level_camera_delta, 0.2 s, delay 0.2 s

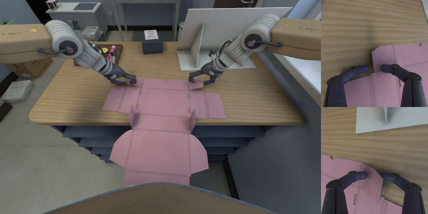R 178 443 458, -33 90 28, 94 33 5, 28, tips 0 -23 130, 0 21 131. L -153 442 452, 36 87 34, 93 -32 -17, 27, tips 0 22 130, 0 -22 131. Base. Head 0 54. Camera 1310, 0 82 58, 100 0 0

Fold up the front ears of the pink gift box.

R499494492500504500486t500506497i500486495 L525493502500504501481t500492497i500512495 B500500500
